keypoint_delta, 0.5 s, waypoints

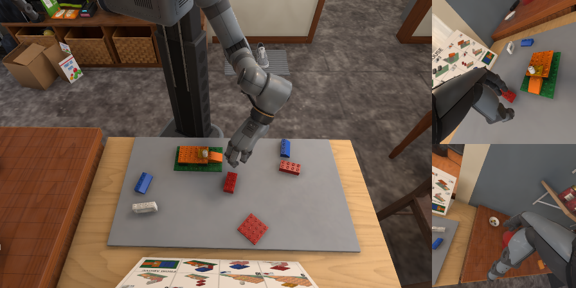R -420 267 480, 0 100 0, -45 0 -90, 96, tips 17 -13 122, 29 106 123, 6 107 125, -18 107 121. L 61 647 421, 0 100 -1, 67 1 75, 41, tips 17 -18 124, 26 -76 125, 6 -76 124, -13 -40 67. Base. Camera 743, -1 81 58, 100 2 0

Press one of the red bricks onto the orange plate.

R500500500t500500500 L659527493482500518522500484t500501500i500500500m500500500r500500500 B500500500
